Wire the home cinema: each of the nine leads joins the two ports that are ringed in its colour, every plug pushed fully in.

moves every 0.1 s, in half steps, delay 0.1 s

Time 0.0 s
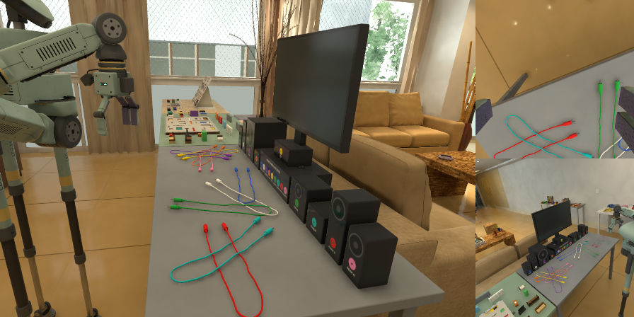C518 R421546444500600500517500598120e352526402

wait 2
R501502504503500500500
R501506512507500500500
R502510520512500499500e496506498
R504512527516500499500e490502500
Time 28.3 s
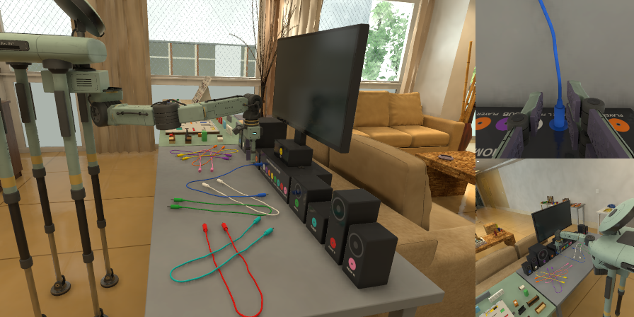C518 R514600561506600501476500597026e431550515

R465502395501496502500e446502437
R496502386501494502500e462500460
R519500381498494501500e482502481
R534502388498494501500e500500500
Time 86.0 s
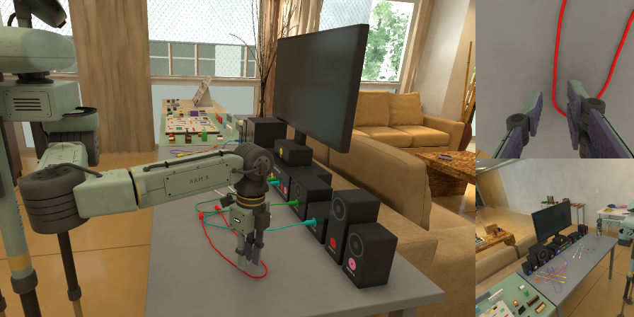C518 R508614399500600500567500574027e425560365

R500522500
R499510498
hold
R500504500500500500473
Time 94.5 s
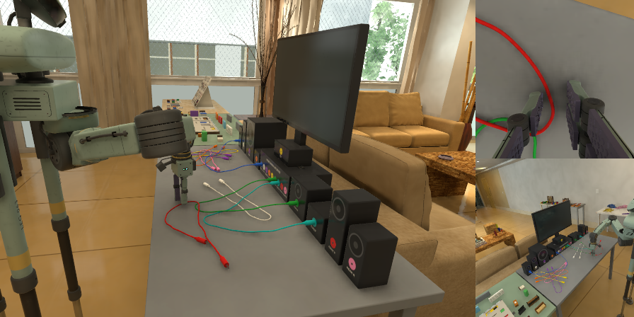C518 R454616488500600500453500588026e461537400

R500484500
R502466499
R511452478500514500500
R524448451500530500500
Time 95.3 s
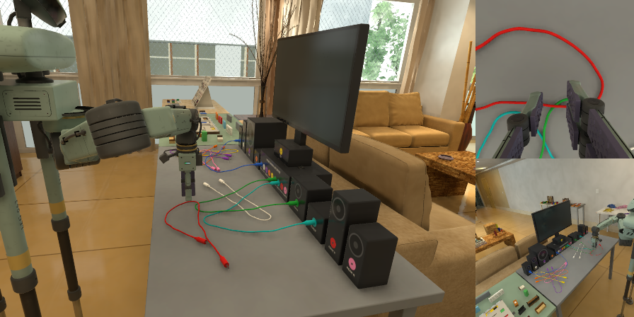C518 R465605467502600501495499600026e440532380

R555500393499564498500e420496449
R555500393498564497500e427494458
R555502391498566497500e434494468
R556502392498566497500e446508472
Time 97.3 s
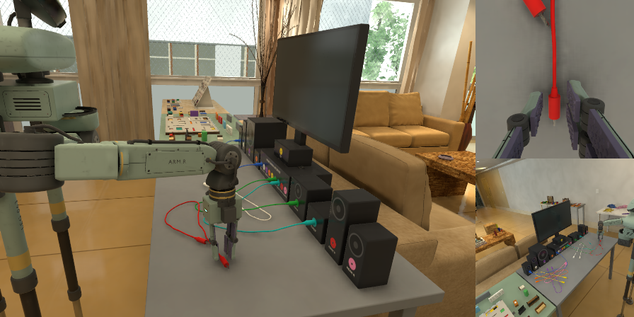C518 R493616411503600495589500545026e417542365

R500512500
hold
R500504500500498500475
hold
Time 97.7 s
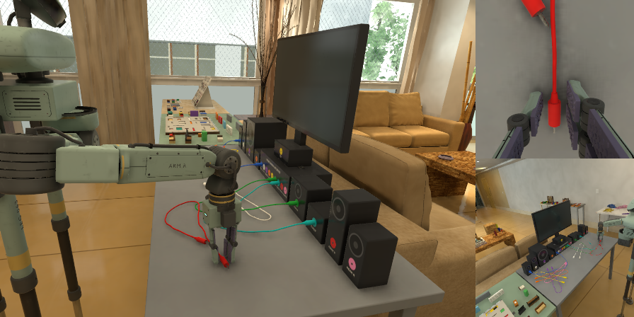C518 R493618411503600495589500545025e417542365

hold
hold
hold
hold
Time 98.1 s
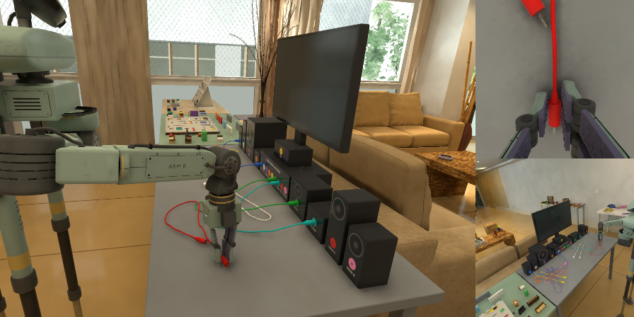C518 R493618411503600495589499545013e417542365

hold
hold
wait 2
R499484498
R500464503
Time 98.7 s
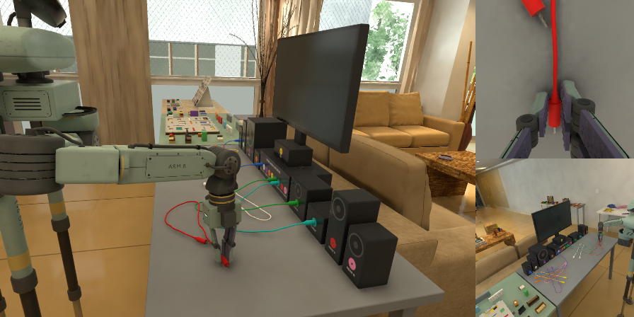C518 R493618411503600495589499545013e417542365

R505438514500494500500
R510426532500486500500e517462517
R520446567500472500500e546470527
R530472599500458500500e574490536
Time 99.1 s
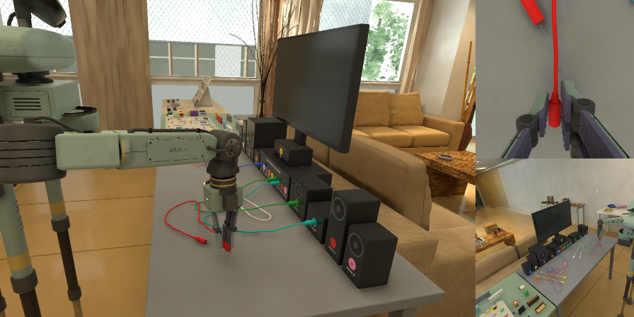C518 R494604416504600495585500552013e421536368

R535490617500452500500e590502545
R537498618500450500500e589504550
R535500617500450500500e588510556
R535500620502450499500e585510562
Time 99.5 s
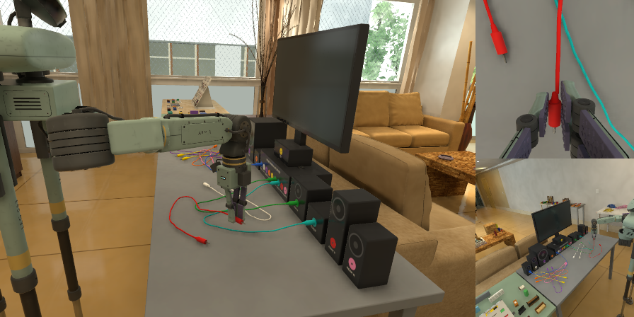C518 R502602441505600496561501579013e441536379

R534500618502450499500e580510569
R535498620502450499500e577512575
R535498617500450500500e572510582
R535498617500450500500e568512587
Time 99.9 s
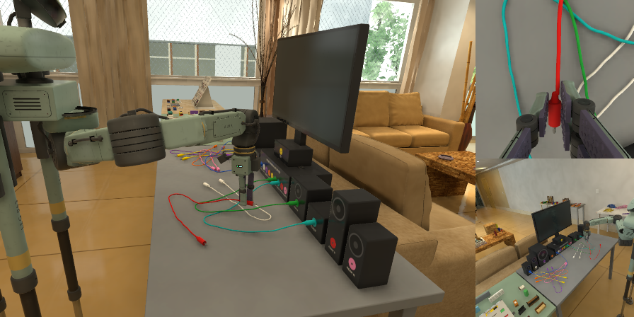C518 R510602467505600498528500596013e458538396

R537500618502450499500e561514591
R537500616502452499500e553514593
R539506605502456499500e545520588
R541512591500462497500e537520584
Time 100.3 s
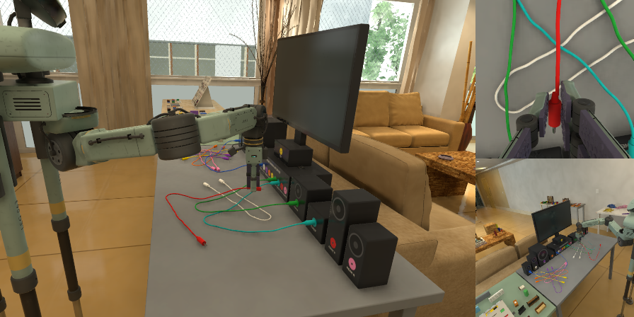C518 R518602493505600500490500600013e471542417

R543524555500478497500e523522557
R545530529502490499500e516524540
R541524513e510516528
R535514508
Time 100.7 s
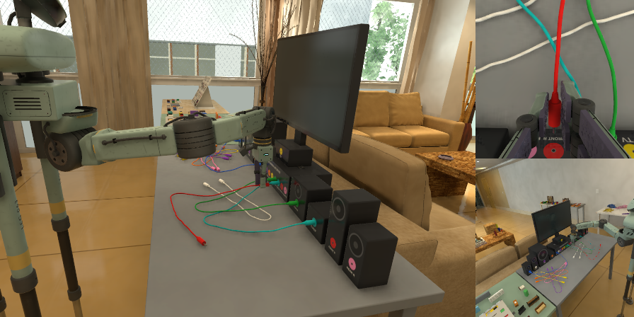C518 R527607504505600501476500597013e475546428

R521504502
hold
hold
hold
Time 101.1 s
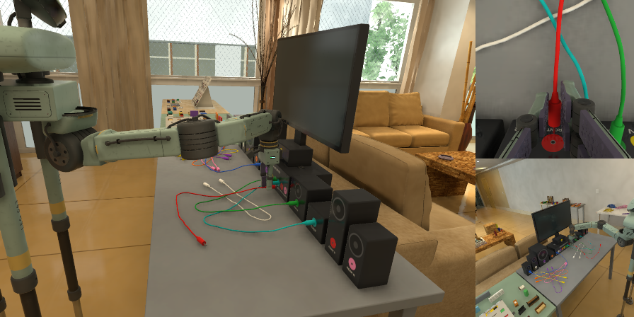C518 R531608504505600501476500597013e475547430

R508500501
R517500503
R518500505
R515500504
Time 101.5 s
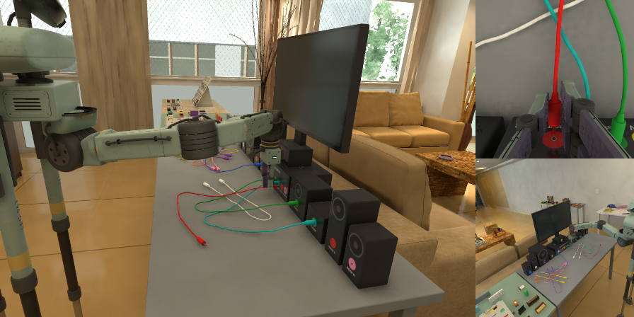C518 R533608505505600501476500597013e476548432

R518500505
R521500505
R523500506
R523500506
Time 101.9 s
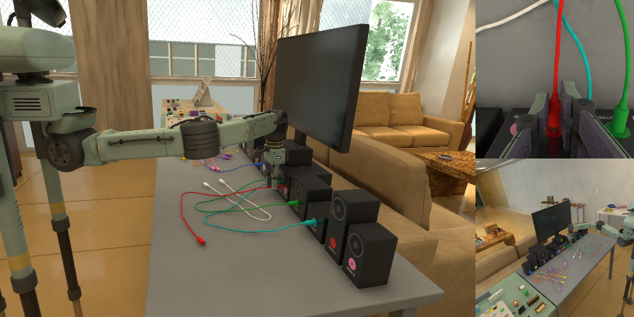C518 R536608506505600501476500597013e476548434

R518500505
hold
hold
R507500503
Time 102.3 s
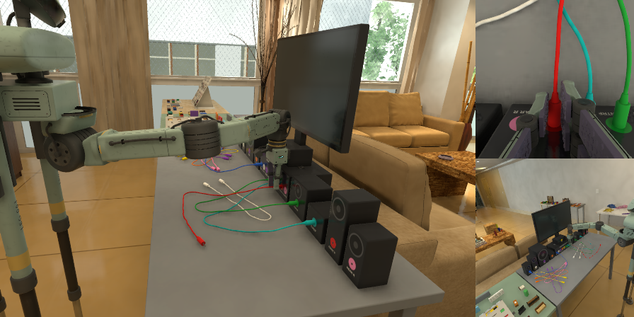C518 R537608506503600501476500597013e477549437

R500500500502500496513
hold
R500500500500500497500
hold
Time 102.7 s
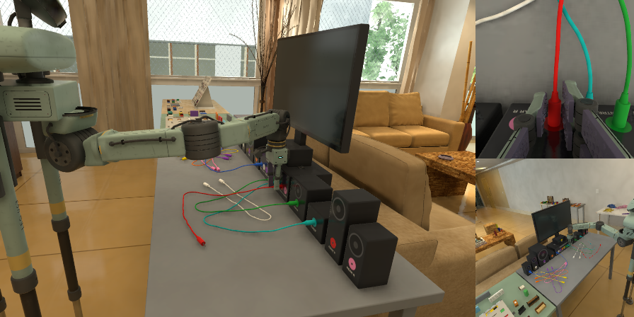C518 R537608506505600501476500597024e477549436

hold
hold
R500496500
R494482499
R487468495500502500500e495476489
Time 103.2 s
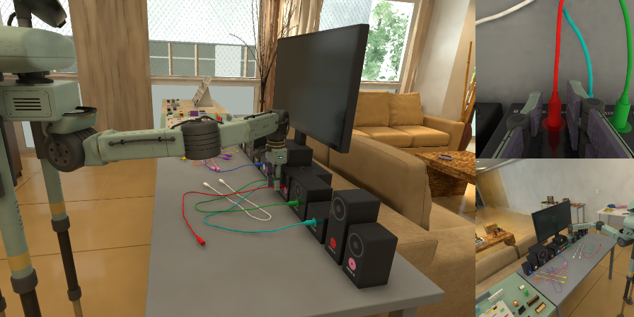C518 R537608506505600501476500597026e476548435

R472462478500508500503e488468465
R460464460500514497506
R449478445500520497500
R445492436500524497503
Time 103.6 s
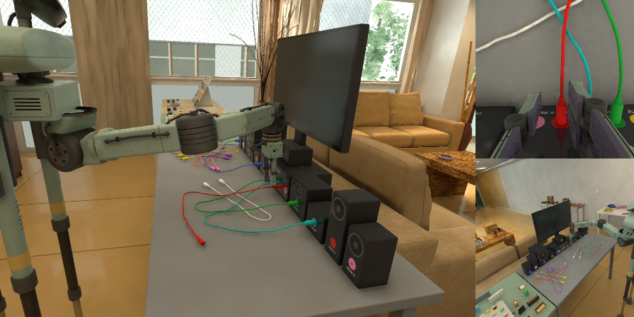C518 R532601501507600501481500598032e474543428

R445502436502526499500e468484420
R445502436502526499503
R443500433499524498500
R446500433499524498504
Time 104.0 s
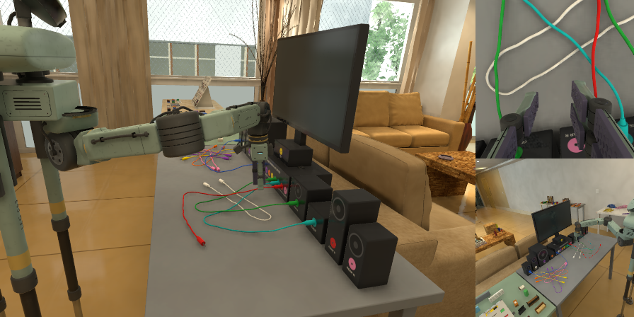C518 R518600486510599500502500600038e465539406

R447502435499526498500e454484434
R446502433499526498504e451484437
R444500434499524498500e448484439
R445500436499524498503e445484443
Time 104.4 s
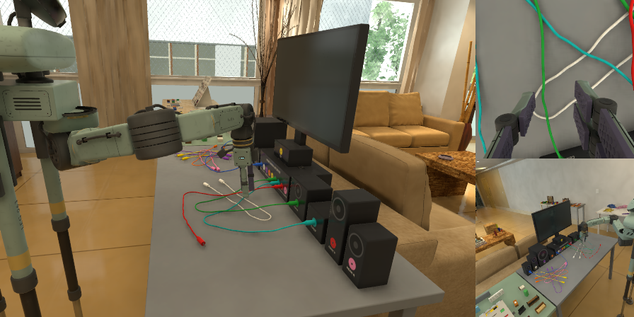C518 R506600471513599497520500598045e454535392

R444502434499526498500e442486445
R446502433499526498504e439488448
R446500433498526497500
R445500436498524497504
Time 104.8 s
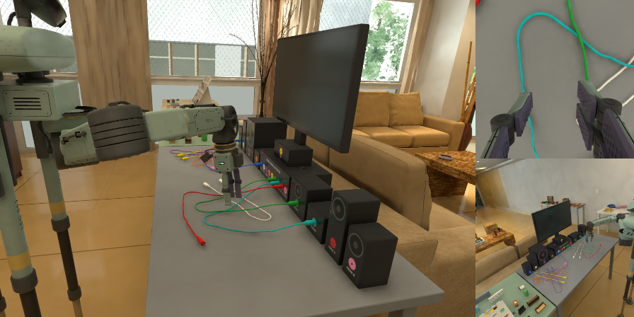C518 R496600459514599495537500593050e444533383

R445500436499524498500
R447500435497524500503e429490462
R446502433497526500500e424488465
R449500438497524500500e429506464
